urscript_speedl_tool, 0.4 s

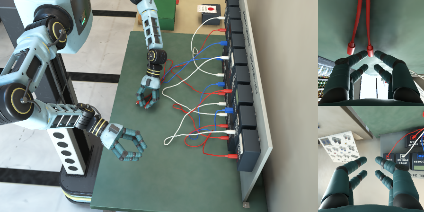R -70 886 552, 84 37 -39, 42 0 91, 18, tips 19 -17 131, 19 17 131, -19 17 131, -19 -17 131. L -64 1084 929, -23 81 -54, 92 0 -39, 13, tips 19 15 131, 19 -15 131, -19 -14 131, -19 15 131. Base. Camera 1112, 0 76 65, 100 0 0

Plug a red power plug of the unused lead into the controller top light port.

speedl(in_tool([0.000, 0.000, 0.000, 0.00, 0.00, 0.00]), a=5) # right
rq_move(213) # right
set_thumb([0.000, 0.000, 0.000]) # right
set_index([0.000, 0.000, 0.000]) # right
set_middle([0.000, 0.000, 0.000]) # right
set_ring([0.000, 0.000, 0.000]) # right
speedl(in_tool([-0.023, 0.009, -0.049, -0.04, -0.11, -0.04]), a=5) # left
rq_move(225) # left
set_thumb([0.000, 0.000, 0.000]) # left
set_index([0.000, 0.000, 0.000]) # left
set_middle([0.000, 0.000, 0.000]) # left
set_ring([0.000, 0.000, 0.000]) # left
set_base([0.000, 0.000, 0.000])
